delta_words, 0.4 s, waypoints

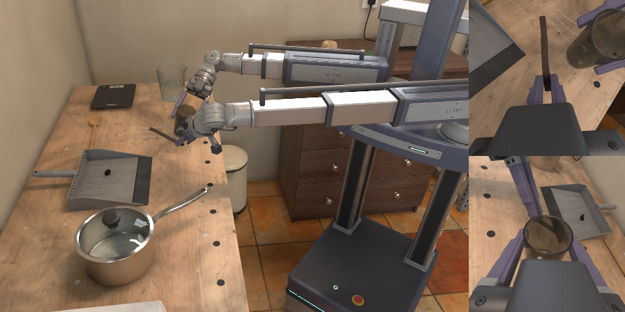R -165 631 1110, -39 52 -76, -91 -34 24, 60. L -171 668 1031, -49 68 55, 59 -20 78, 11. Camera 757, 0 58 82, 100 0 0

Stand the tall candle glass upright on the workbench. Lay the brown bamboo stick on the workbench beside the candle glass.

R right 42 up 17 away 37 tipnear 12 cw 9 tipright 13 close 8 L right 14 down 5 away 21 tipnear 9 cw 11 tipleft 7 close 11
